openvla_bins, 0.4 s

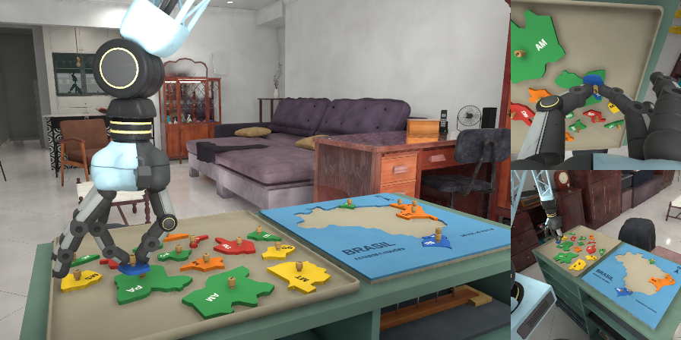R -194 128 630, -5 98 17, -91 3 -40, 6, tips 0 -16 175, 30 100 173, 0 13 177, -30 104 173. Base. Camera 326, -1 -98 -19

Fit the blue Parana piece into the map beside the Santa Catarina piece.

192 122 157 128 186 139 0 128 128 128 128 126 129 128 128 128 128 126 129 128 128 128
